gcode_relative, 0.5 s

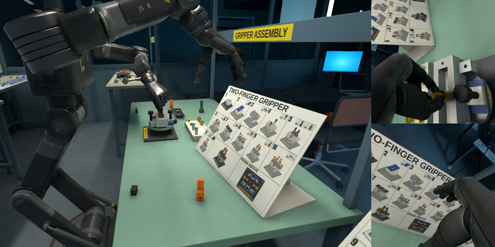R 510 -420 329, 0 0 -100, 100 0 0, 96, tips 15 -12 123, 21 106 124, 4 106 125, -13 107 122, -28 104 102. L 378 -1 125, 24 10 -97, -43 90 -1, 1, tips 16 -35 124, 16 -57 126, 6 -45 63, -10 -43 56, -22 -42 51. Base. Camera 303 -995 429, 18 92 -35, 98 -20 0

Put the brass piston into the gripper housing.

T2 G91 G1 X-0.1 Y-0.3 Z-5.6 A0.0 B0.0 C0.0 S0.0
